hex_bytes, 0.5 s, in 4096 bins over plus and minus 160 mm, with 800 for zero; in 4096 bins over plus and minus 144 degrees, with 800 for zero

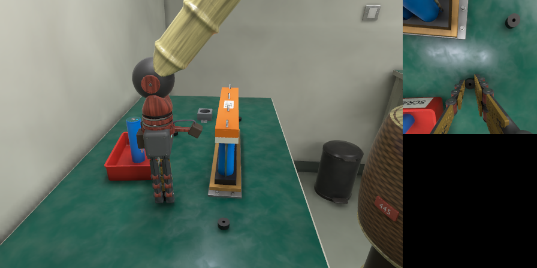R -94 418 525, 1 100 1, 1 1 -100, 23. Base. Camera 444, -1 45 89, 100 1 0

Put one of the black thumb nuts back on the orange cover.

8547B93C280180164DE4C800800800
